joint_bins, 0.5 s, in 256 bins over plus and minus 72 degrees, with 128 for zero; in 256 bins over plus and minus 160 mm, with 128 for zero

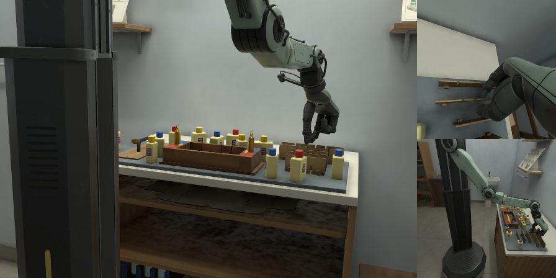R joints -57 34 52 -10 -61 22, 455 569 88, -14 -11 -98, 78 60 -17, 10, tips 18 26 149, 27 58 145, 8 52 89, -13 49 80. Torso joints 792. Base. Camera 113 -706 327, 1 98 -19, 100 0 3

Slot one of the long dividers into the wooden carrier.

128 133 112 127 139 131 24 128 128 128 128 128 128 128 128 128 128 128 128 128 128 128 128
